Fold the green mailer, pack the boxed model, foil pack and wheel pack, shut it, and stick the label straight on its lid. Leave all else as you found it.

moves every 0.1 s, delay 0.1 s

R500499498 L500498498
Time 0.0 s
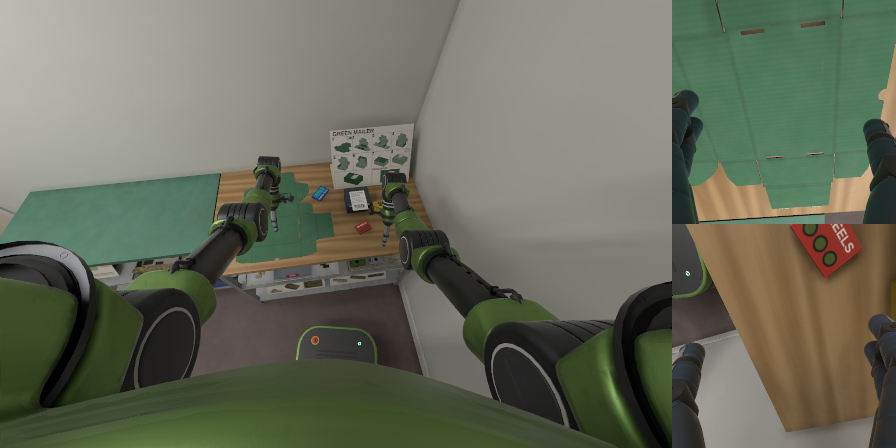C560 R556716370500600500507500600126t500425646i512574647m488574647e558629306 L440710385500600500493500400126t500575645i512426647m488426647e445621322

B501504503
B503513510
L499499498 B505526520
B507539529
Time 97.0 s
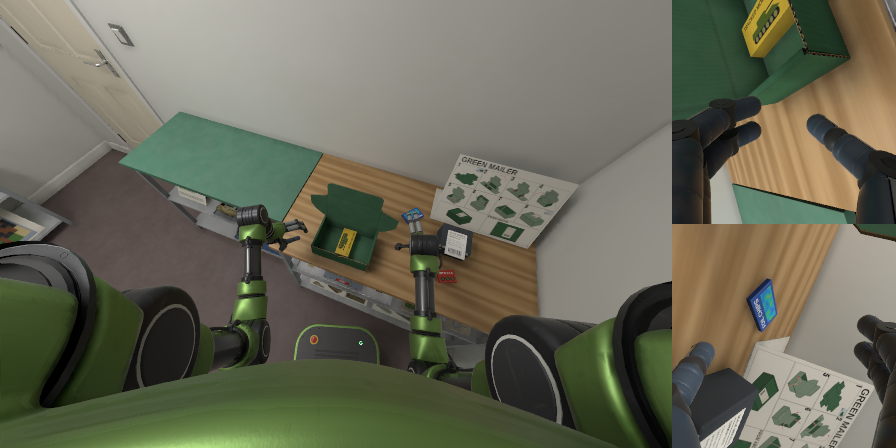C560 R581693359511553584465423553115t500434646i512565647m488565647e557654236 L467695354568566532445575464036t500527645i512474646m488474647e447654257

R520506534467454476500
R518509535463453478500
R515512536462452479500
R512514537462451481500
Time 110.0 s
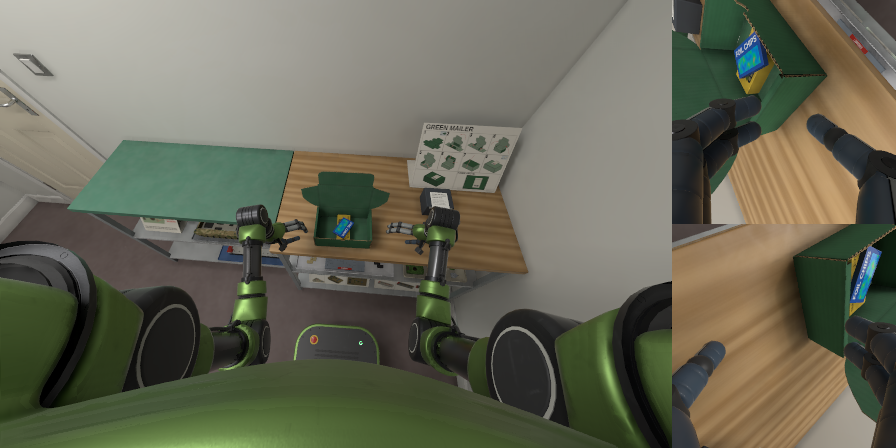C560 R570700353446579530422440517096t500443645i512555647m488557647e562653257 L467695354568566532445575464036t500527645i512474646m488474647e447654256

R571511520498477471500t500501500i500499500m500499500
R571511521496476471500t500498500i500501500
R571512521493476470500m500501499
R570512521491475470500t500498500
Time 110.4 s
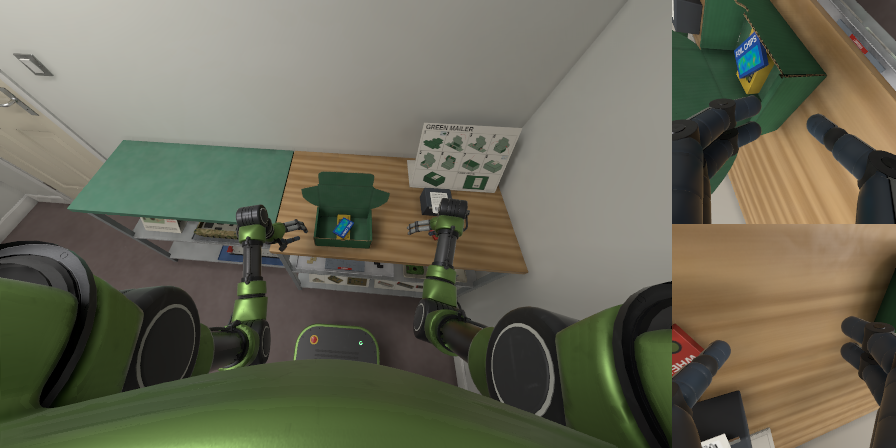C560 R594704360468593517405469494091t500446646i512554647m488555647e567650268 L467695354568566532445575464036t500527645i512474646m488474647e447654256

R566511520490476471500
R547507514492483479500
hold
hold
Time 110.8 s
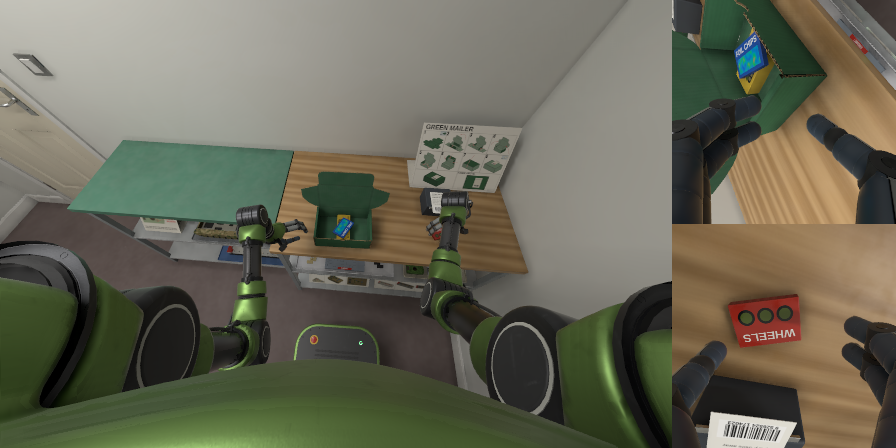C560 R618709366498600500405498468094t500444646i512555647m488555647e572645280 L467695353568566532445575464036t500527645i512474646m488474647e447654256

hold
hold
hold
hold
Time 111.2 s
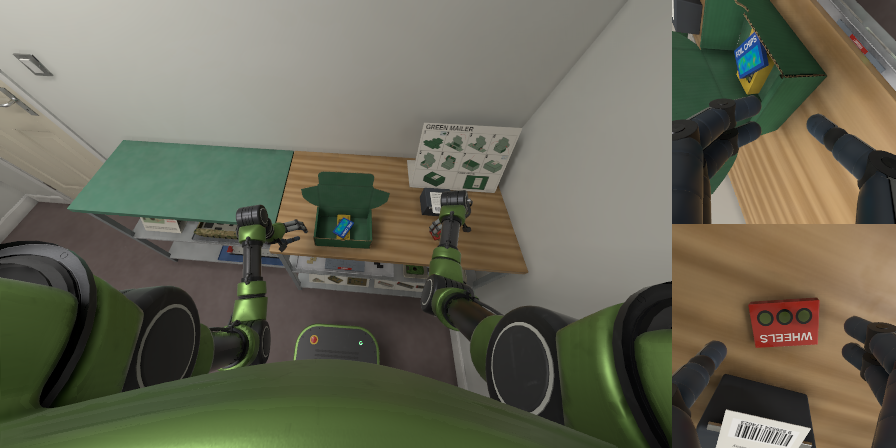C560 R619709367500600500405500467094t500444646i512555647m488555647e572645280 L467695353568566532445575464036t500527645i512474646m488474647e447654256

hold
R499499500
hold
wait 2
R499514499500502500500t500502500i500499500m500498500
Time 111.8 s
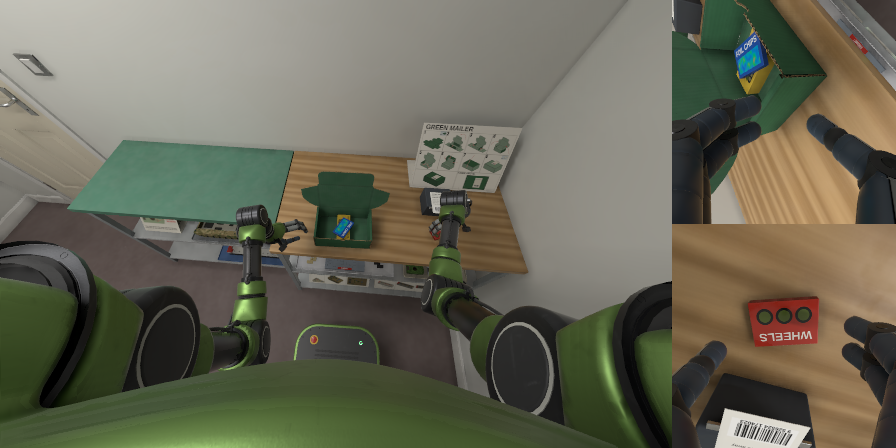C560 R619709367500600500405500468094t500444646i512555647m488555647e572645280 L467695353568566532445575464036t500527645i512474646m488474647e447654256

R499527499500503500500t500506500i500496500m500495500
R499532498500503500500t500501500i500499500m500499500
R499527499t500504500i500496500m500496500
R499516499t500501500i500498500m500499500
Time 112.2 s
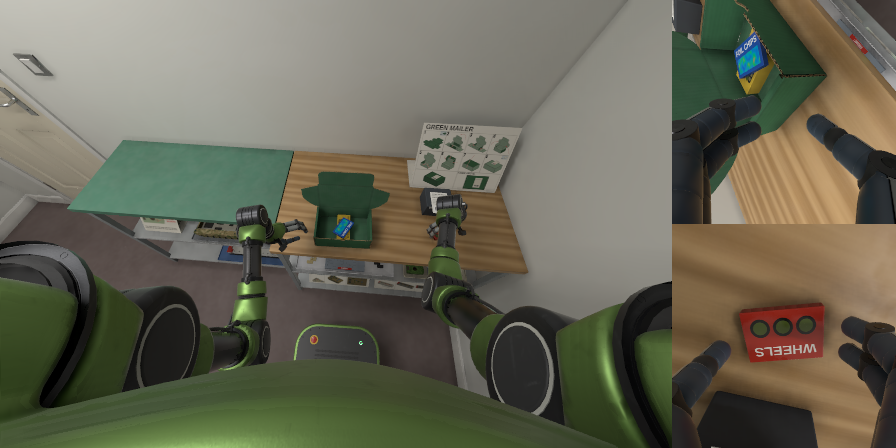C560 R619718367500600500404500470089t500447646i512553647m488552647e572644282 L467695353568566532445575464036t500527645i512474646m488474647e447654256

R500507499t500504500i500497500m500496500
Rt500499500i500499500m500500501
Rt500503500i500496500m500496500
Rt500505500i500495500m500495500
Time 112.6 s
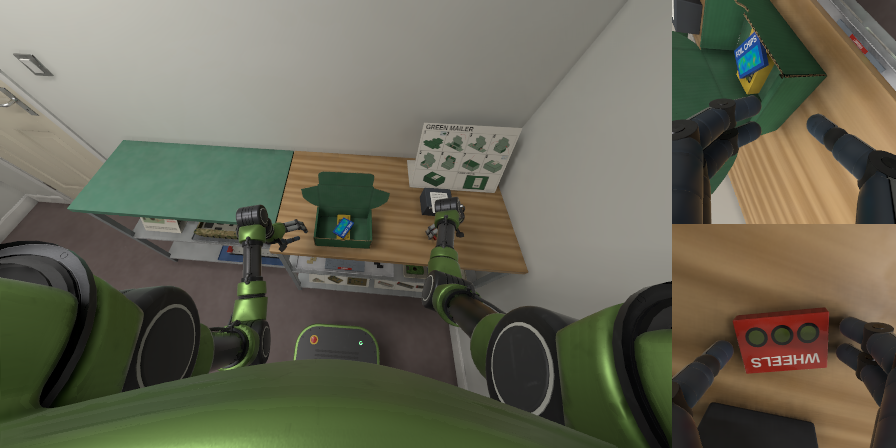C560 R619720367500600500404500471085t500449646i512551647m488550647e573644283 L467695353568566532445575464036t500527645i512474646m488474647e447654256

Rt500504500i500495500
Rt500505500i500495500m500495500
Rt500505500i500495500m500495500
Ri500495500m500495500
Rt500505500i500495500m500495500
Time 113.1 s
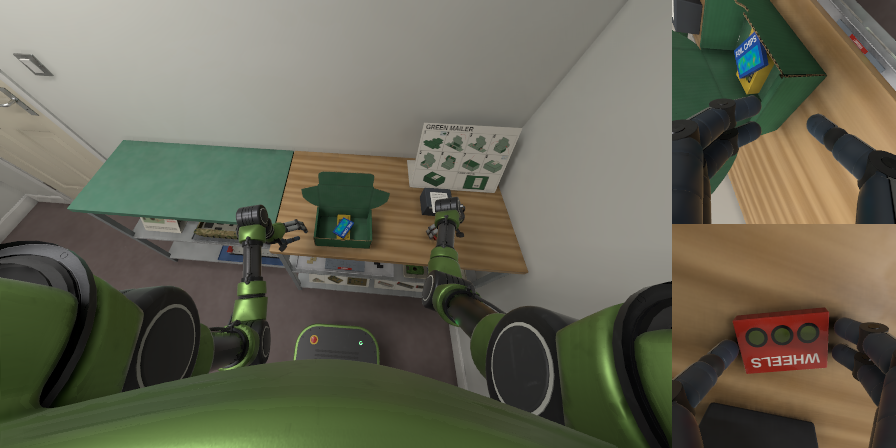C560 R619720367500600500404500471073t500455646i512546646m488545646e573644283 L467695353568566532445575464036t500527645i512474646m488474647e447654256

Rt500505500i500495500m500495500
Rt500505500i500495500m500495500
Rt500500499i500495500m500499500
Rt500502499i500498500m500498500
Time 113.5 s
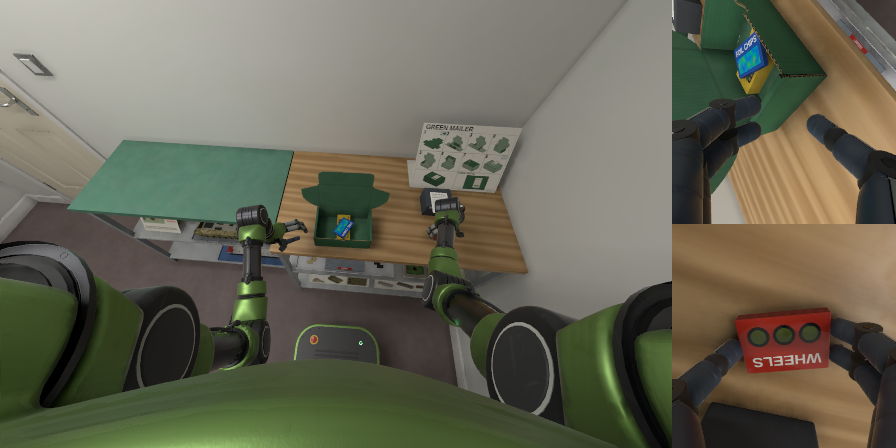C560 R619720367500600500404500471068t500458646i512543646m488543646e573644283 L467695353568566532445575464036t500527645i512474646m488474647e447654256

Rt500506499i500495500m500495500
Rt500512499i500492500m500492500
Rt500512499i500491500m500491500
R500499499t500512499i500490500m500489500
R500492499i500489499m500489499
